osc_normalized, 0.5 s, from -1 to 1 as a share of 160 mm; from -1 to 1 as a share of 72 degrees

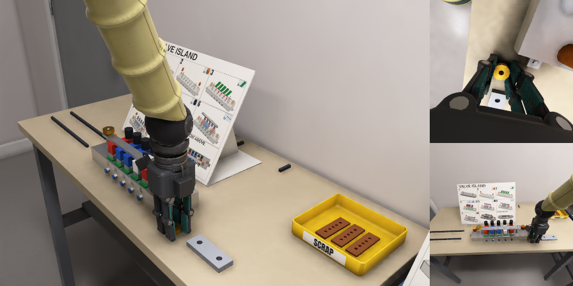R 495 -502 21, 0 0 -100, 99 -14 0, 25. Camera 17 -1045 570, 66 60 -45, 67 -74 0

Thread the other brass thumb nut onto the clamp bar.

[-0.002, -0.004, 0.141, 0.000, 0.000, 0.000, 0.99]
